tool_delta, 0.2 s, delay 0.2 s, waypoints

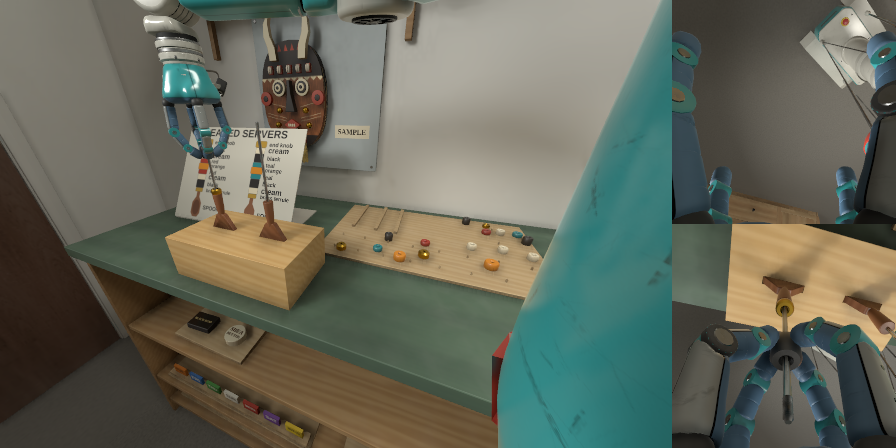R -234 58 420, 1 100 0, 60 0 -80, 14, tips 0 -14 122, 15 0 123, 0 14 123, -12 0 123. L -390 -174 37, 0 100 0, 66 0 75, 126, tips 0 73 123, 73 0 123, 0 -73 123, -73 0 123. Base. Head -49 26. Camera 1100, 0 44 90, 100 0 0

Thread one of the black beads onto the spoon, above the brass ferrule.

R500499513500500501487t500510494i484498492m501484491r516498491 L500501500500500500500 B500500500 E501500
